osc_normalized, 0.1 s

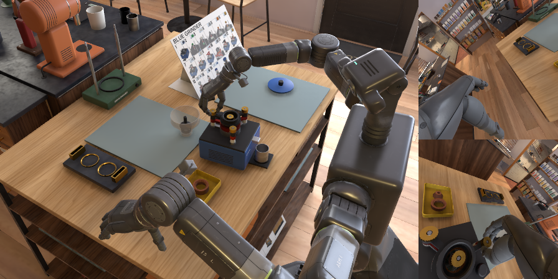R 560 -211 185, 0 -1 -100, 76 65 -1, 17, tips 15 31 123, 23 63 125, 6 64 124, -9 40 60, -21 40 54. L 398 486 409, 0 0 -100, -100 0 0, 96, tips 15 12 123, 21 -106 124, 4 -106 125, -13 -107 122, -28 -104 102. Base. Camera 27 858 1142, 34 -65 -68, -90 -44 -2

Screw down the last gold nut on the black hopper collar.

[-0.003, 0.004, 0.000, 0.008, 0.012, -0.247, 0.95, 0.000, 0.000, 0.000, 0.000, 0.000, 0.000, 0.000, 0.000, 0.000, -0.006, 0.006, -0.009, 0.000, 0.000, 0.000, 0.000, 0.000, 0.000, 0.000, 0.000, 0.000, -1.00, 0.000, 0.000, 0.000, 0.000, 0.000, 0.000, 0.000, 0.000, 0.000, 0.000, 0.000, 0.000, 0.000, 0.000, 0.000, 0.000, 0.000, 0.000]
